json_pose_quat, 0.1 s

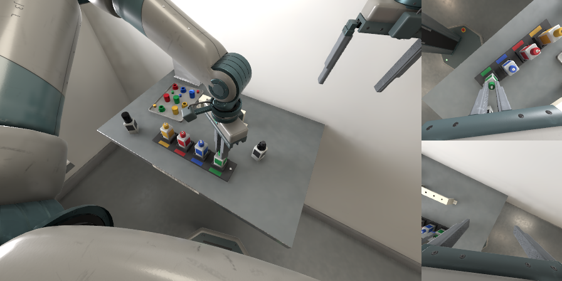R 583 -243 268, 0 0 -100, 0 -100 0, 128. L 404 53 89, 0 0 -100, 74 67 0, 19. Base. Camera 126 17 537, 56 14 -81, 25 -97 0
{"right": {"position": [0.583, -0.243, 0.268], "rotation": [0.000, 1.000, -0.001, -0.001], "gripper": 0.128}, "left": {"position": [0.404, 0.053, 0.089], "rotation": [0.001, 0.404, 0.915, -0.001], "gripper": 0.019}, "base": [0.000, 0.000, 0.000]}

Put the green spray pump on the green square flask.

{"right": {"position": [0.584, -0.243, 0.268], "rotation": [0.001, 1.000, -0.001, -0.001]}, "left": {"rotation": [0.000, 0.404, 0.915, -0.001], "gripper": 0.031}}
